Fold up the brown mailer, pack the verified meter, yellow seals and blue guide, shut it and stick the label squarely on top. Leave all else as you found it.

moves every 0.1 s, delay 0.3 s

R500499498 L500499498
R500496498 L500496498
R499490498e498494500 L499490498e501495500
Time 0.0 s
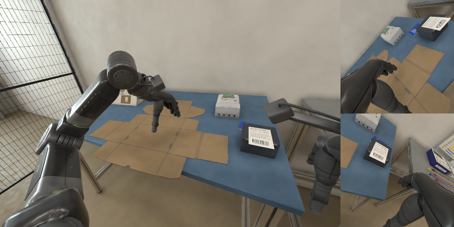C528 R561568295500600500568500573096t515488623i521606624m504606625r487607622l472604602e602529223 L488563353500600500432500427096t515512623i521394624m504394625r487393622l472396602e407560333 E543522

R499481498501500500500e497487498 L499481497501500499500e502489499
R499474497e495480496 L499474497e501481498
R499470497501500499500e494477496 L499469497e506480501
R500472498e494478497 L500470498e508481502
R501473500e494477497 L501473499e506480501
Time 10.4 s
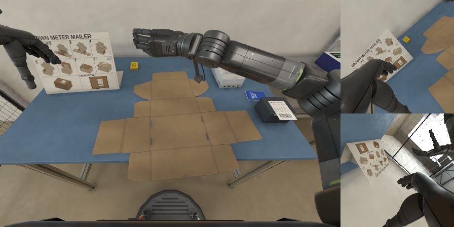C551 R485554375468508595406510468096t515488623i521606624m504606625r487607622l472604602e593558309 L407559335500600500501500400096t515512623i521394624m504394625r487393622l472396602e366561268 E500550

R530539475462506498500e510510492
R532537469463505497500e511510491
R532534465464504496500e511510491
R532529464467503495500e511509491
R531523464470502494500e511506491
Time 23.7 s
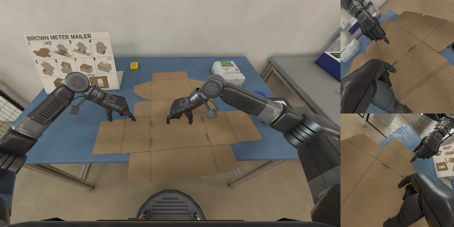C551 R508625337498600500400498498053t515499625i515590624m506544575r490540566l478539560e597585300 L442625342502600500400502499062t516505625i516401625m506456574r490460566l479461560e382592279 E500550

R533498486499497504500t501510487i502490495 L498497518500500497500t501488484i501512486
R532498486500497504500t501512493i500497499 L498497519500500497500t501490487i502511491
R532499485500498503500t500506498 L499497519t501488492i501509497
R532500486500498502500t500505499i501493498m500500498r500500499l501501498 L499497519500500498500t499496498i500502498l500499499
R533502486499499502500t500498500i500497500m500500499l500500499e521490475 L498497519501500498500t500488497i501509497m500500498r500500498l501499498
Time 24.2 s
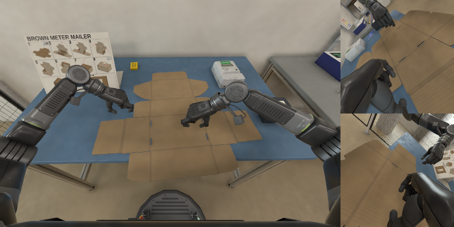C551 R523624330490599499401490493026t516517608i517573608m506544575r490540566l478539560e610585288 L441624352506600500400506499032t516487611i516422609m506456574r490460566l479461560e386592285 E500550

R532503486499499502500t501501499e519489475 L498497518500500497500t500498500i500502500m501500500r499500500l501500500
R531505487i500500501m500500501 L497497518i500501501
R531505487t500508498i501492497m500500499r500500499l501501499 L498497518500500498500i500498502m500500501r500500501l500500501
R532506487t500501500i500501500m500500501r500500501l501500500 L498497519501500498500t501500500
R531506487t500500501r500500501 L498497517501500497500t500499500
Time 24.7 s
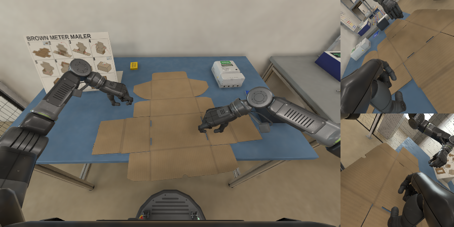C551 R539625324486599499401486490020t517522606i517570607m506544573r490540565l478539559e621581276 L440623361511599499401511499016t516475606i517432607m506456573r490460565l479461559e391591291 E500550

R531507487i499505502l500500501 L498497511
R530508488
R525514490
R518520492 L500499499
R510521495
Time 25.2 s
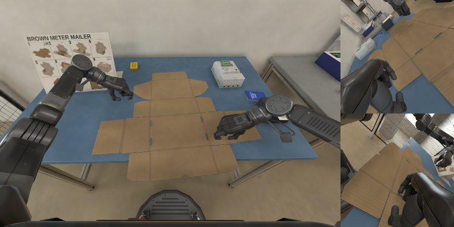C551 R554628318486599499401486490018t517524607i517570608m506544574r490540566l479539559e628576263 L439622369514599500401514499018t517476607i517430608m506456574r490460566l479461560e397588298 E500550

R504517497
R500513499
R499509499
hold
hold
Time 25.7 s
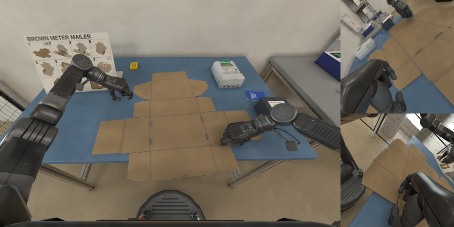C551 R561637316486599499401486490018t517524607i517570608m506544574r490540566l479539560e630575259 L439622369514599500401514499018t517476607i517430608m506456574r490460566l479461560e397588298 E500550

hold
hold
hold
R499500500 L498499499
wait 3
R495499498
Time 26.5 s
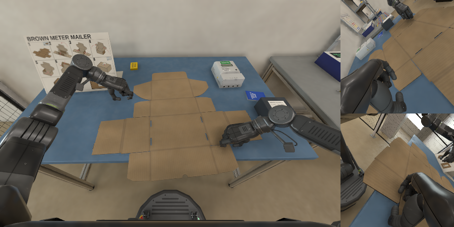C551 R560639316486599499401486490018t517524606i517570608m506544574r490540566l479539560e629576259 L439622369514599500401514499018t517476607i517430608m506456574r490460566l479461560e397588298 E500550

R492499498
R489499497
R488499498
R487499498
R486499499
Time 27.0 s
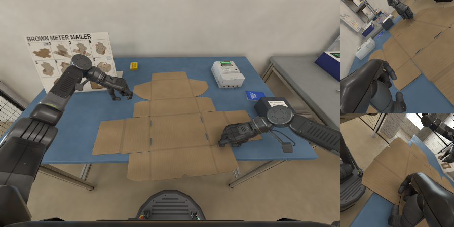C551 R559639316486599499401486490018t517524607i517570608m506544574r490540566l479539560e629576259 L439622369514599500401514499018t517476607i517430608m506456574r490460566l479461560e397588298 E500550

R484499498
R482499498t500500499e496503509
R482500498
R481499499
R481499499
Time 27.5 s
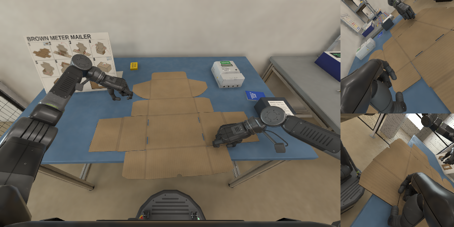C551 R552639315486599499401486490019t517523607i517570608m506544574r490540566l479539560e628579261 L439622369514599500401514499018t517476607i517430608m506456574r490460566l479461560e397588298 E500550

R482499499t499501500
R489500499
R495499499t499502500
hold
hold
